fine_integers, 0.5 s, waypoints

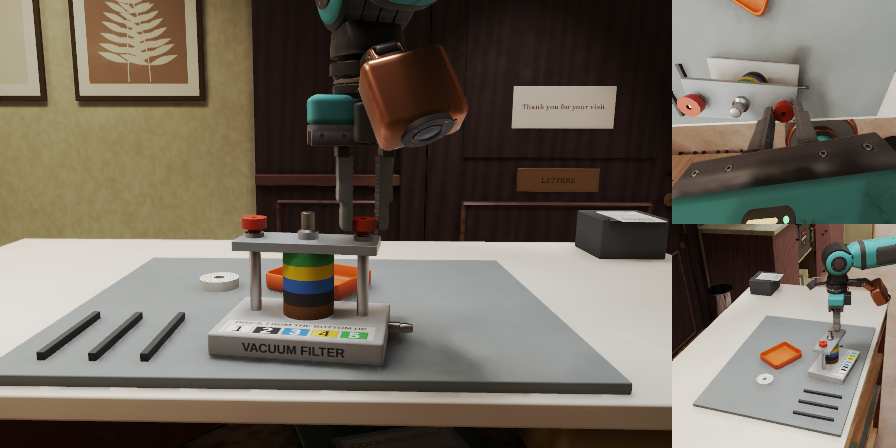R 693 -75 142, 0 0 -100, -33 -94 0, 26. Base. Camera 219 211 231, 87 -47 -17, -47 -88 0
69293,-7542,14217,-30946,5300,52,2553,0,0,0

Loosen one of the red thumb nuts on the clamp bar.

69302,-7560,14238,-30555,7209,76,4053,13,3,-1
